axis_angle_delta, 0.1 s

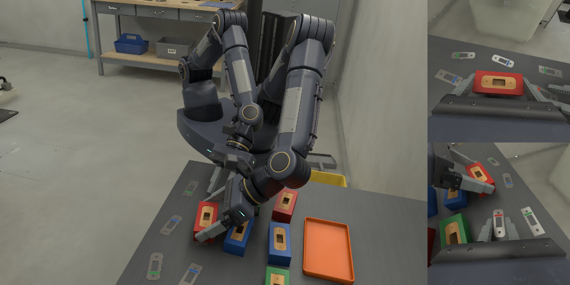R 371 340 15, 70 28 -66, 37 -93 0, 28. L 475 425 41, 52 -51 -68, -69 -72 0, 100. Camera 857 903 578, -55 -67 -49, -79 61 5

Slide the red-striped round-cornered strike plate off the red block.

right position: 0.0 0.0 -0.1; rotation: -0.01 1.00 0.09 0.2; gripper: 2.3
left position: 0.0 0.0 0.0; gripper: 9.3
